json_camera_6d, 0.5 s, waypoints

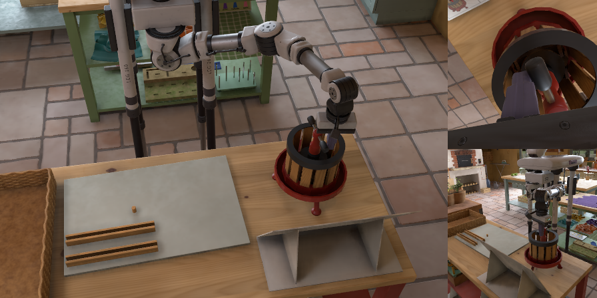R 327 -13 1596, 0 67 74, -100 0 0, 0. Base. Camera 1439, 0 -67 -74
{"arm": {"position": [0.327, -0.013, 1.596], "rotation": [0.000, 0.745, -0.667, -1.000, -0.003, -0.003], "gripper": 0.000}, "base": [0.000, 0.000, 0.000]}

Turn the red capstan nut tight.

{"arm": {"position": [0.236, -0.053, 1.636], "rotation": [0.401, 0.677, -0.618, -0.916, 0.297, -0.270], "gripper": 0.000}, "base": [0.000, 0.000, 0.000]}
